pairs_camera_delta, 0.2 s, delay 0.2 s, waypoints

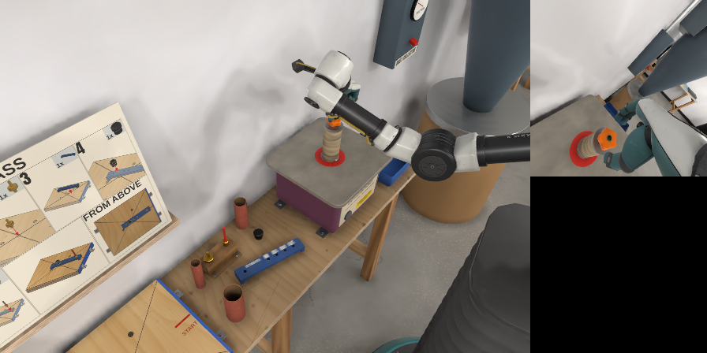R 201 -190 1197, 2 70 72, 44 -65 62, 58, tips 15 10 124, 24 83 126, 6 84 125, -10 40 66, -22 39 60. Base. Camera 1099, -2 -70 -72

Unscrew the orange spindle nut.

position x=+0 y=+2 z=+1 rotation rx=-0.2 ry=+0.8 rz=+1.2 grip=-3 thumb thumb_x=+0 thumb_y=+3 thumb_z=+0 index index_x=+0 index_y=+0 index_z=+0 middle middle_x=+0 middle_y=-1 middle_z=+1 ring ring_x=+0 ring_y=+0 ring_z=-2 little little_x=+0 little_y=+0 little_z=+1 | base forward=+0 left=+0 turn_left=+0.0
